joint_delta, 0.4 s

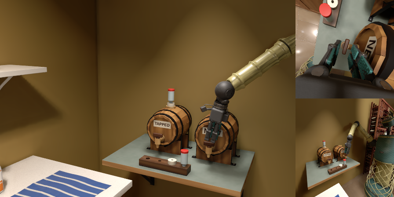R joints 152 33 18 114 -59 -46 41, 713 -299 170, 21 -3 -98, 0 -100 3, 32. Torso joints 653. Camera 406 1015 613, 43 -88 -20, -90 -44 1

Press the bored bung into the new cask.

R528485545484546443497528
